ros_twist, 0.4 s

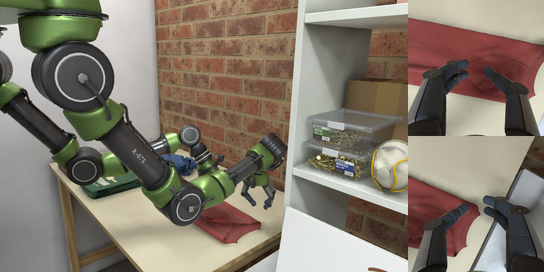R 661 -319 79, 30 -4 -95, 25 -96 12, 26, tips 0 -22 146, 12 21 146, -12 21 147. L 608 -156 87, 32 6 -95, -15 -98 -11, 26, tips 0 22 145, 12 -21 147, -12 -21 147. Base. Camera -211 -747 587, 76 59 -27, 61 -79 0

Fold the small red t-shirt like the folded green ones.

right_twist: {linear: {x: -0.034, y: 0.003, z: -0.004}, angular: {x: 0.14, y: 0.43, z: -0.47}}
right_gripper: {position: 0.026}
right_thumb: {thumb_x: 0.000, thumb_y: 0.000, thumb_z: 0.000}
right_index: {index_x: 0.000, index_y: 0.000, index_z: 0.000}
right_middle: {middle_x: 0.000, middle_y: 0.000, middle_z: 0.000}
left_twist: {linear: {x: -0.153, y: -0.151, z: -0.014}, angular: {x: -0.16, y: 0.44, z: 0.40}}
left_gripper: {position: 0.026}
left_thumb: {thumb_x: 0.000, thumb_y: 0.000, thumb_z: 0.000}
left_index: {index_x: 0.000, index_y: 0.000, index_z: 0.000}
left_middle: {middle_x: 0.000, middle_y: 0.000, middle_z: 0.000}
cmd_vel: {linear: {x: 0.000, y: 0.000}, angular: {z: 0.000}}
